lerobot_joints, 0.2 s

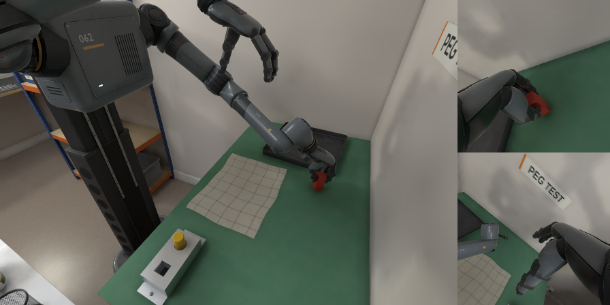R joints 91 49 -58 105 -112 94 -108, 505 17 461, 0 0 -100, 100 0 0, 96, tips 17 -13 122, 29 106 123, 6 107 125, -18 107 121. L joints 45 21 -53 47 14 -53 75, 721 202 49, 0 -1 -100, -90 -44 0, 22, tips 15 -29 123, 25 -66 125, 6 -68 125, -14 -61 121. Torso joints 784. Base. Camera 681 -459 593, -36 74 -58, 91 41 -4
{"right_j1.pos": 90.6, "right_j2.pos": 48.7, "right_j3.pos": -58.5, "right_j4.pos": 105.0, "right_j5.pos": -112.3, "right_j6.pos": 93.9, "right_j7.pos": -107.8, "right_grip.pos": 100, "right_thumb_x.pos": 16.8, "right_thumb_y.pos": -12.7, "right_thumb_z.pos": 121.9, "right_index_x.pos": 29.1, "right_index_y.pos": 106.0, "right_index_z.pos": 123.5, "right_middle_x.pos": 5.6, "right_middle_y.pos": 107.0, "right_middle_z.pos": 124.6, "right_ring_x.pos": -18.0, "right_ring_y.pos": 106.8, "right_ring_z.pos": 121.1, "left_j1.pos": 44.7, "left_j2.pos": 20.6, "left_j3.pos": -53.5, "left_j4.pos": 47.2, "left_j5.pos": 14.1, "left_j6.pos": -53.2, "left_j7.pos": 75.4, "left_grip.pos": 23, "left_thumb_x.pos": 15.4, "left_thumb_y.pos": -28.9, "left_thumb_z.pos": 123.0, "left_index_x.pos": 25.3, "left_index_y.pos": -66.5, "left_index_z.pos": 124.7, "left_middle_x.pos": 5.6, "left_middle_y.pos": -67.6, "left_middle_z.pos": 125.0, "left_ring_x.pos": -13.8, "left_ring_y.pos": -61.3, "left_ring_z.pos": 121.3, "t1.pos": 783.5, "forward.pos": 0.0, "left.pos": 0.0, "turn_left.pos": 0.0}

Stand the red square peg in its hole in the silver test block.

{"right_j1.pos": 90.6, "right_j2.pos": 48.7, "right_j3.pos": -58.5, "right_j4.pos": 105.0, "right_j5.pos": -112.3, "right_j6.pos": 93.9, "right_j7.pos": -107.8, "right_grip.pos": 100, "right_thumb_x.pos": 16.8, "right_thumb_y.pos": -12.7, "right_thumb_z.pos": 121.9, "right_index_x.pos": 29.1, "right_index_y.pos": 105.9, "right_index_z.pos": 123.5, "right_middle_x.pos": 5.6, "right_middle_y.pos": 107.0, "right_middle_z.pos": 124.6, "right_ring_x.pos": -18.0, "right_ring_y.pos": 106.8, "right_ring_z.pos": 121.1, "left_j1.pos": 44.7, "left_j2.pos": 20.6, "left_j3.pos": -53.5, "left_j4.pos": 47.2, "left_j5.pos": 14.1, "left_j6.pos": -53.2, "left_j7.pos": 75.4, "left_grip.pos": 7, "left_thumb_x.pos": 20.9, "left_thumb_y.pos": -62.4, "left_thumb_z.pos": 108.1, "left_index_x.pos": 23.3, "left_index_y.pos": -43.4, "left_index_z.pos": 116.7, "left_middle_x.pos": 5.6, "left_middle_y.pos": -52.5, "left_middle_z.pos": 119.0, "left_ring_x.pos": -13.9, "left_ring_y.pos": -59.4, "left_ring_z.pos": 121.3, "t1.pos": 783.5, "forward.pos": 0.0, "left.pos": 0.0, "turn_left.pos": 0.0}
